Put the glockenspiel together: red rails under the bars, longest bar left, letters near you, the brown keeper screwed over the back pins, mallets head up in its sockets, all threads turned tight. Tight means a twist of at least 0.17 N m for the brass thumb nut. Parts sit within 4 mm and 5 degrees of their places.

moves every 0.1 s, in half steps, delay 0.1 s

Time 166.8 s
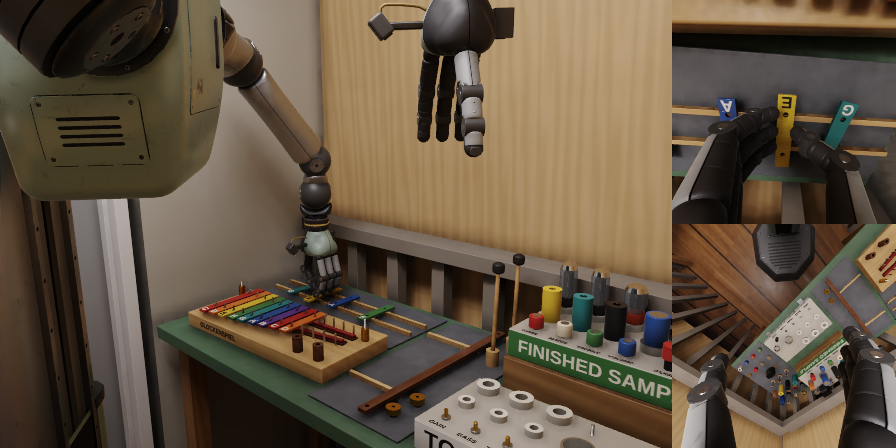C513 R533515420500600500497500600126t500425645i523574647m500574647r477574647e515426348 L485623601499600500431499572013t500516645i523486646m500486647r477485647e451490570

hold
hold
hold
Lt500496500i500503500m500504500r500504500
Lt500494500i500505500m500505500r500505500
Lm500505500r500505500
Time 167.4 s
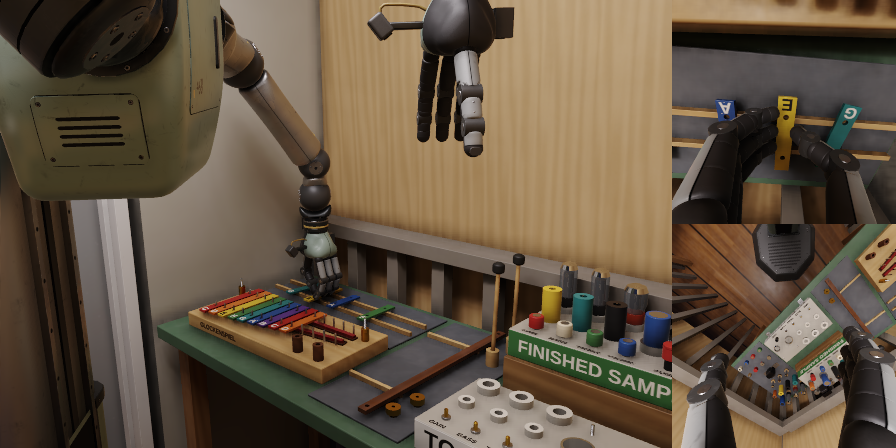C513 R533515420500600500497500600126t500425645i523574647m500574647r477574647e515426348 L485624601499600500431499572012t500516645i523486647m500486647r477486647e451490570

Lt500494500i500505500m500506500r500505500
Lt500494500i500501500m500506500r500505500
L497500500t500497500i500499500m500503500r500503500
Lt500496498i500502499m500503498r500502499
Lt500492495i500504498m500505497r500504497
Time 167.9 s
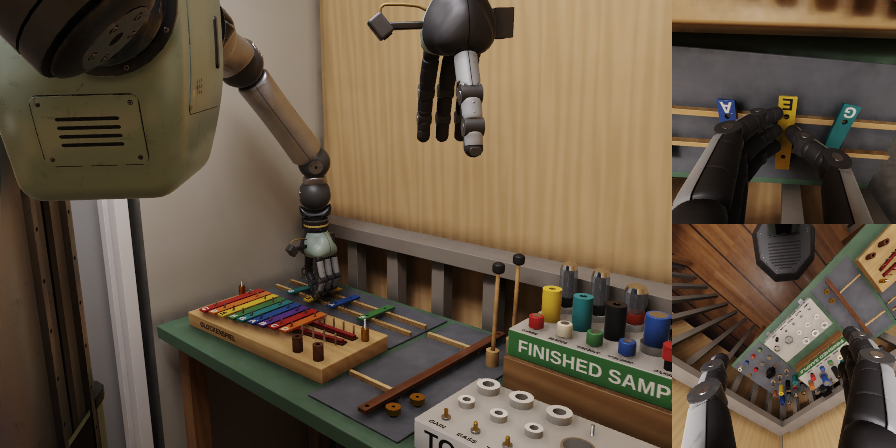C513 R533515420500600500497500600126t500425645i523574647m500574647r477574647e515426348 L485623601500600501431499572003t500511646i523490647m500490648r477490648e451490570

Lt500489495i500506498m500506497r500506497
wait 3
L499488498
L499472498
L497446497
L497426490
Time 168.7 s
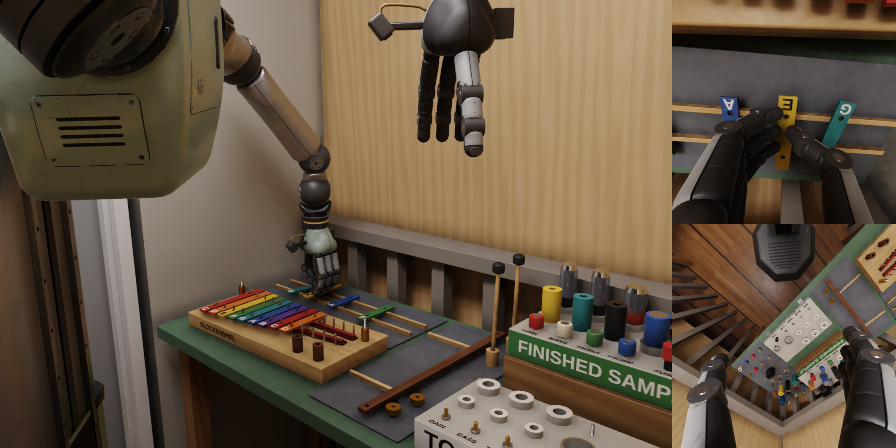C513 R534515420500600500497500600126t500425645i523574647m500574647r477574647e515426348 L485620601499600500431499572003t500511646i523490647m500490647r477490647e450489571

L495432460
Re501500504 L495454426e451480497
L494476406501498502500
L494492400
L491500400500498500500
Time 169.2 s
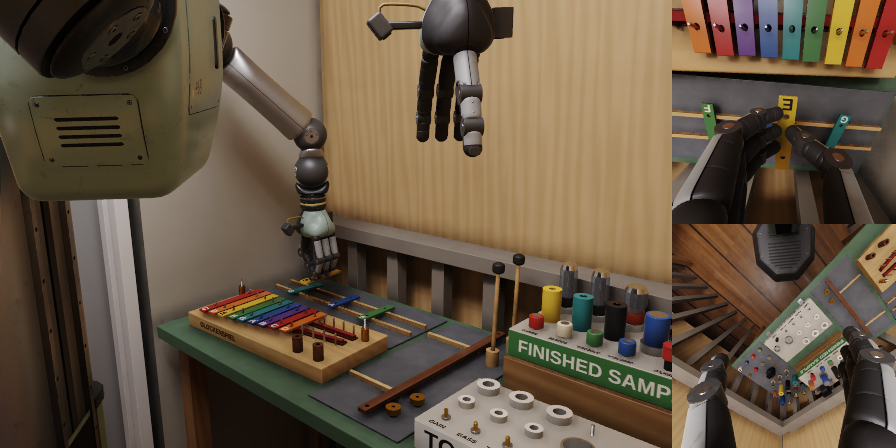C513 R533515420500600500497500600126t500425645i523574647m500574647r477574647e514426348 L484607585499600501431498572003t500511646i523490647m500490647r477490647e436481570

L494500397
L492498394498498501500
L492498394498496501500
L490500396
L491500400
